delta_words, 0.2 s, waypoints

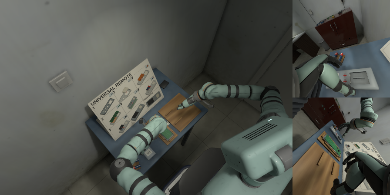R 185 1040 534, -22 95 21, -91 -12 -40, 31, tips 13 10 91, 13 69 92, 5 37 62. L -53 1070 322, -22 94 25, 31 -17 93, 70, tips 13 2 105, 18 -81 105, 4 -81 105. Base. Camera 1126, -3 86 50, 100 3 0

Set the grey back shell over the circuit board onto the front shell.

R right 0 open 1t500500500i500500500m500500499 L right 1 down 4 tipnear 3 cw 14 tipleft 4 open 1t500500500i500500500m500501500 B500500500
